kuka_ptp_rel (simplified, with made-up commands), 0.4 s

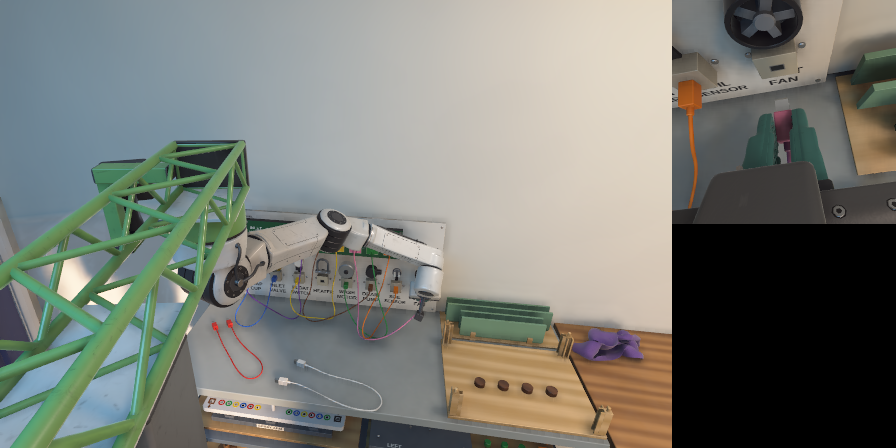R joints 34 85 116 56 -52 -64 -99, 770 -552 123, 69 -14 -71, -20 -98 0, 15. Torso joints 539. Base. Camera -387 -212 930, 91 -4 -42, -4 -100 0

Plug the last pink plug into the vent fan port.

PTP_REL {A1 0.52, A2 -1.21, A3 -0.80, A4 -5.11, A5 -0.61, A6 2.49, A7 3.73}
GRIP(0.0)
